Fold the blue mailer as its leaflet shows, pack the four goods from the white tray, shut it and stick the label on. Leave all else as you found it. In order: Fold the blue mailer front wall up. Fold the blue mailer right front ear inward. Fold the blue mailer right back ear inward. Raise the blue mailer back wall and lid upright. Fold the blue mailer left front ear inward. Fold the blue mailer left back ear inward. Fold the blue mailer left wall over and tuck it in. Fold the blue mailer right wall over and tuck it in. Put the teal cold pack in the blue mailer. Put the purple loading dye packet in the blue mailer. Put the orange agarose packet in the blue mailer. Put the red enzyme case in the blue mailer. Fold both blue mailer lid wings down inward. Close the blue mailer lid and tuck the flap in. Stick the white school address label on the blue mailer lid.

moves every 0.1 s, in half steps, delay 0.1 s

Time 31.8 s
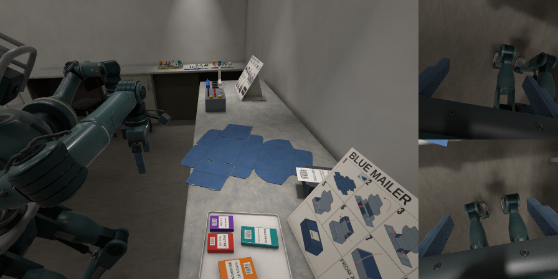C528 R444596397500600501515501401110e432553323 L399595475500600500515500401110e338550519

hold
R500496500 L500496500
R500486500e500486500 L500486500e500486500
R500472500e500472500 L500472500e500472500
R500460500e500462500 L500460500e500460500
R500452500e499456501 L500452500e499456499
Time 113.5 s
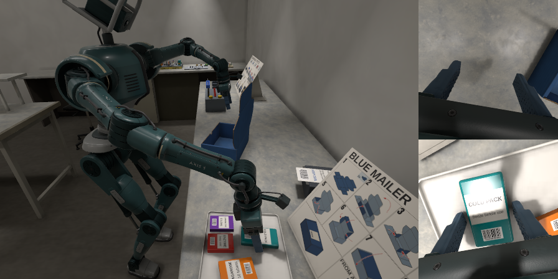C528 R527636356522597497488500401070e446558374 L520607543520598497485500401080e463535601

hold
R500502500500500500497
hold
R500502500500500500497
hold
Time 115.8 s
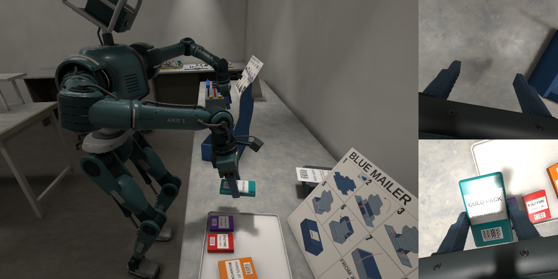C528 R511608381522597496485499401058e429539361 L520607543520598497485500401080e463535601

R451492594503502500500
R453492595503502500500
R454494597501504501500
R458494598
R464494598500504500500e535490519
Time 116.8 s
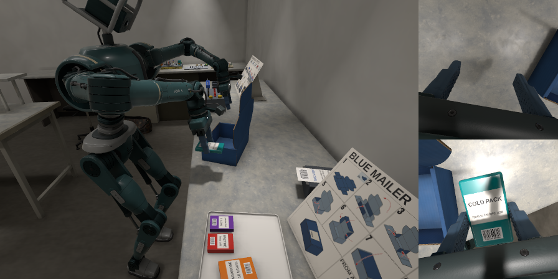C528 R494605432522597494477499403058e442534370 L520607543520598497485500401080e463535601

R522500601503508500500e568496576
R526500602501506499500e563496583
R529500600500506500500e557502589
R532500600500506500500e550506590
R536498598e543506594
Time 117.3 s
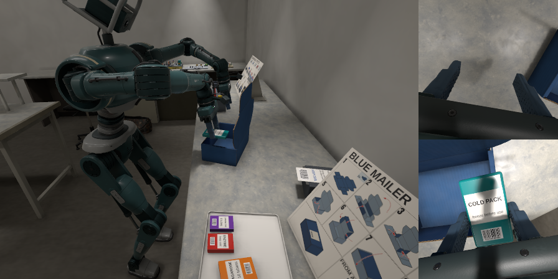C528 R501606459521597493470499404058e461534393 L520607543520598497485500401080e463535601

R536500598501504499500e536510596
R535506597500506500500e529518597
R537514597500506500500e522520601
R538524589501504499500e513522595
R530552560501502499500
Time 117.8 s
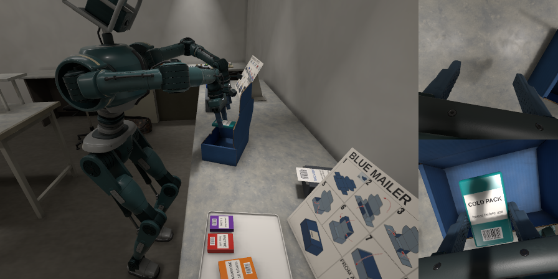C528 R511608486521597492466499406058e470538420 L520607543520598497485500401080e464535601

R523578530
R520596506
R516598496
R510574493
R506542494e497520506
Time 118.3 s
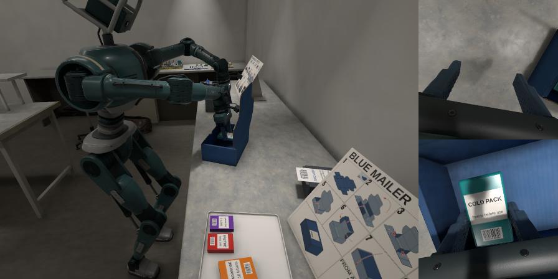C528 R516630492521598492465500406058e471552433 L520607543520598497485500401080e463535601

R503528497e498510507
R503526500500500500512
R501518499
R501504499
hold
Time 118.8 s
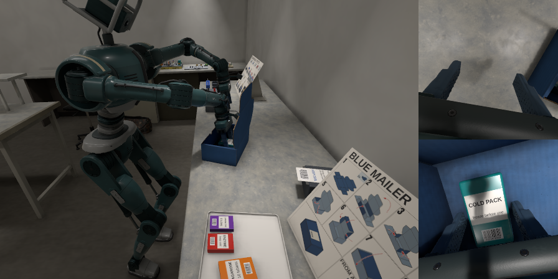C528 R517636491521597492465500406070e470557434 L520607543520598497485500401080e463535601

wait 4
R501498499
hold
hold
hold
R496472501
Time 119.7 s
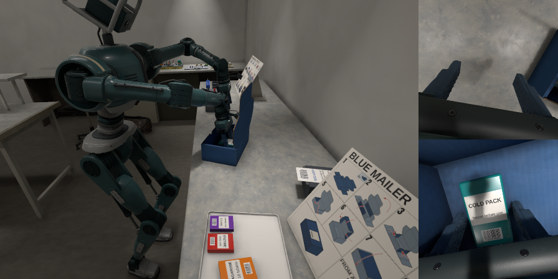C528 R517636491521597492465500406070e470556434 L520607543520598497485500401080e463535601

R491440503500500500497
R490414504
R487404504500500500497e505442485
R483404494e501438475
R478416477e498444460
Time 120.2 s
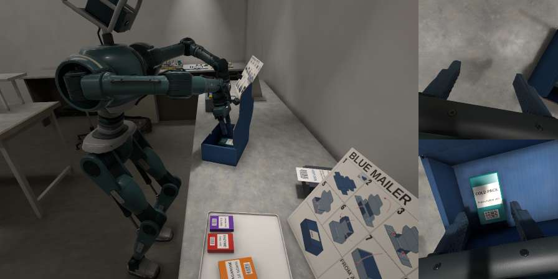C528 R514616492521597492465500406065e471547431 L520607543520598497485500401080e463535601

R473444446500496503500e493458432
R468474417500494503500
R465492403500492503500
R463498400500492503500
R463502400500492503500e464490399
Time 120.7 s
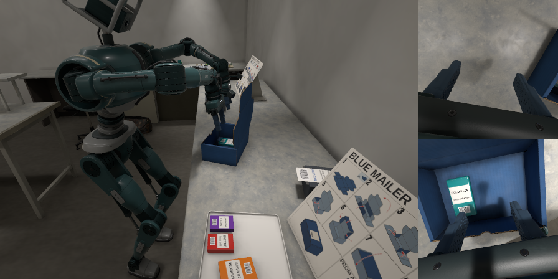C528 R506606473520598494470500405065e468537411 L520607543520598497485500401080e463535601

R464504399500492503500e457488403
R468504400500492503500
R471504400500492503500
R472504399500492503500
R475502399498492504500
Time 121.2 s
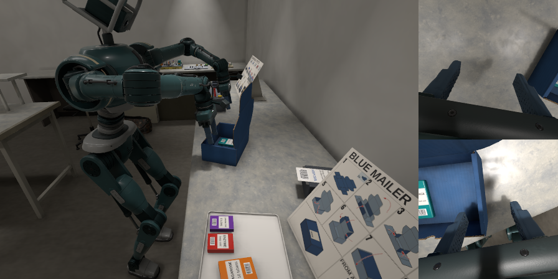C528 R497607446519598496477500403065e456535385 L520607543520598497485500401080e463535601

R482502398498490504500e431498431
R490502397500488503500e428500436
R494502395500488503500e428502445
R497504395500490503500
R499506395499492501500
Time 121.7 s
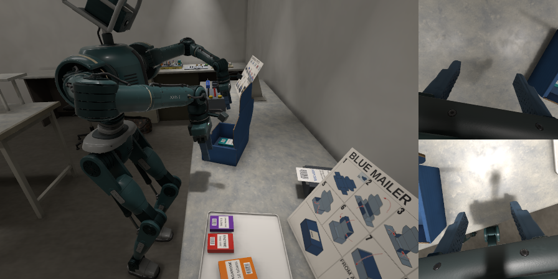C528 R493607418516599498487500401065e436536366 L520607543520598497485500401080e463535601

R499506395499494501500
R499508395499494501500
R501510397499494501500e454506481
R499510395499494501500e457506483
R501508397499494501500e463504488
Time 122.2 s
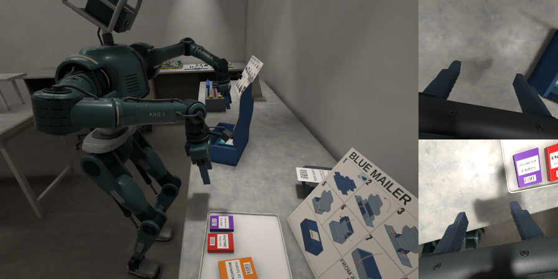C528 R493609389515599499493500400065e420539357 L520607543521598497485500401080e463535602

R502510395499494501500
R502508401499496501500
R500506439
R499500479500498500500
hold
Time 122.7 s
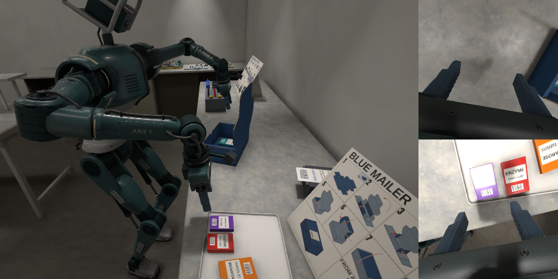C528 R493611367514599500497500400065e413541355 L520607543520598497485500401080e463535601

hold
hold
hold
R501502501
hold
hold
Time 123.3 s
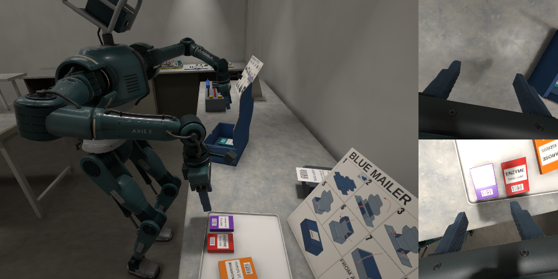C528 R493611368514599500498500400065e413541355 L520607543520598497485500401080e463535601

hold
R514524503500500500497
R527548505
R531558504
R530558502
R524558502
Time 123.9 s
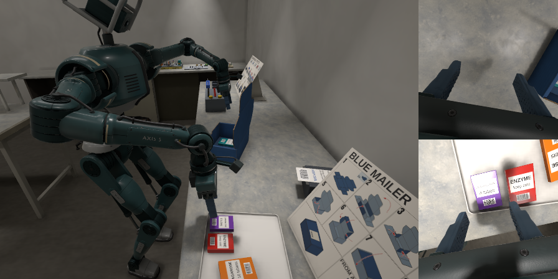C528 R497620368514599500498500400062e419543357 L520607543520598497485500401080e463535601

R521558502e536516515
R511546500500498500497
R503532500
R500524500
R500522500
